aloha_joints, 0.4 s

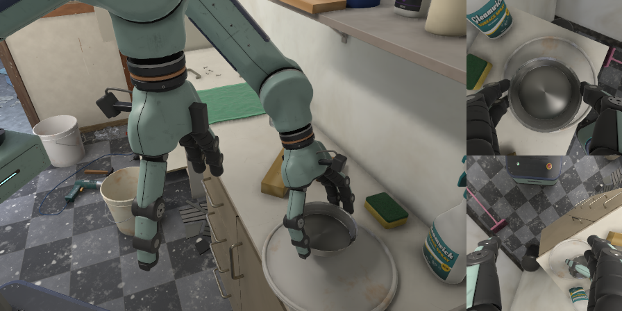R joints -33 54 3 75 -42 77 -65, 593 118 266, 0 0 -100, 0 100 0, 152, tips 0 -92 177, 15 90 178, -15 90 178. L joints 8 55 -9 78 -2 27 42, 780 308 83, 36 -16 -92, -39 -92 0, 119, tips 0 73 177, 15 -70 178, -15 -67 178. Torso joints 495. Camera 786 -177 584, -29 76 -58, 94 33 -5
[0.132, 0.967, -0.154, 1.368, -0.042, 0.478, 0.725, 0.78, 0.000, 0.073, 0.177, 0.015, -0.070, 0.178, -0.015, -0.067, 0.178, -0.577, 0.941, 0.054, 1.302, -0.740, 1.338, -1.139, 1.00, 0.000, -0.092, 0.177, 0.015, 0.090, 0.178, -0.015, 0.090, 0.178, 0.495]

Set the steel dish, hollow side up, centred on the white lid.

[0.121, 1.052, -0.151, 1.301, -0.050, 0.453, 0.762, 0.68, 0.000, 0.050, 0.178, 0.015, -0.051, 0.179, -0.015, -0.048, 0.179, -0.577, 0.941, 0.054, 1.301, -0.740, 1.340, -1.140, 1.00, 0.000, -0.092, 0.177, 0.015, 0.090, 0.178, -0.015, 0.090, 0.178, 0.494]
